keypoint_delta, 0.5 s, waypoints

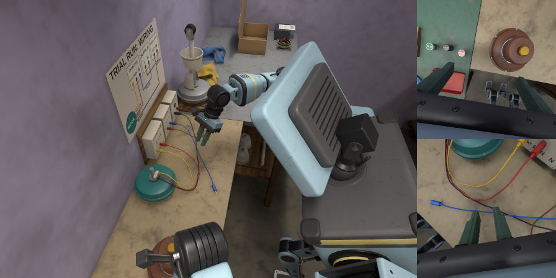R -45 805 762, -35 88 -30, -66 -1 75, 24. L -70 624 176, -24 97 5, 23 0 97, 110. Base. Camera 922, -1 72 69, 100 2 0

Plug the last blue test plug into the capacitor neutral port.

R514522402567500486541501445 L500500500 B500500500
